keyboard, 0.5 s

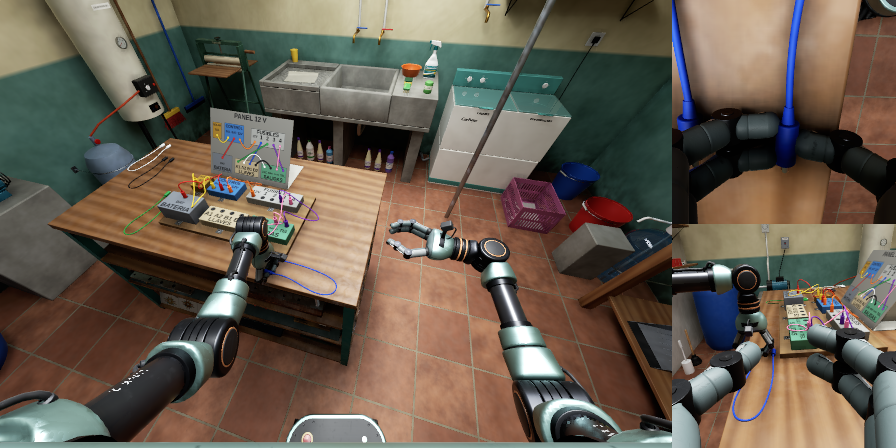R 158 516 421, -95 3 31, 31 0 95, 32, tips 0 -25 146, 12 24 147, -12 24 147. L -231 748 442, 0 100 -1, -29 -1 -96, 8, tips 0 14 128, 12 -11 130, -12 -11 129. Base. Head 0 48. Camera 747, 0 74 67, 100 0 0

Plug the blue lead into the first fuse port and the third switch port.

R> d1 f8 w1 L> d1 r43 w16 i2 e2 l2 x8
